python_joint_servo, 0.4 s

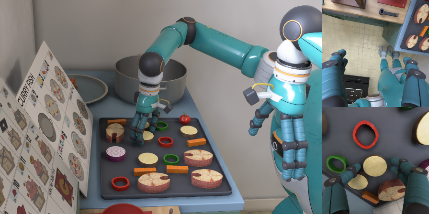R joints 116 76 -82 109 100 -85 12, 496 -226 23, 0 -2 -100, 70 72 -2, 68, tips 0 -43 146, 12 41 147, -12 42 147. L joints 156 89 -86 113 -51 108 -28, 376 244 264, 0 0 -100, 0 -100 0, 126, tips 0 75 145, 12 -74 147, -12 -74 147. Torso joints 371. Base. Camera 776 783 651, -27 -85 -45, -96 26 8
right.servo_j([2.021, 1.330, -1.435, 1.905, 1.738, -1.482, 0.214])
right.gripper.move(0.068)
right.move_thumb(0.000, -0.043, 0.146)
right.move_index(0.012, 0.041, 0.147)
right.move_middle(-0.012, 0.042, 0.147)
left.servo_j([2.714, 1.546, -1.502, 1.971, -0.889, 1.880, -0.484])
left.gripper.move(0.126)
left.move_thumb(0.000, 0.075, 0.145)
left.move_index(0.012, -0.074, 0.147)
left.move_middle(-0.012, -0.074, 0.147)
torso.move(0.371)
base.move(0.000, 0.000, 0.000)

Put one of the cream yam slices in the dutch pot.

right.gripper.move(0.042)
right.move_thumb(0.000, -0.030, 0.145)
right.move_index(0.012, 0.028, 0.147)
right.move_middle(-0.012, 0.029, 0.147)
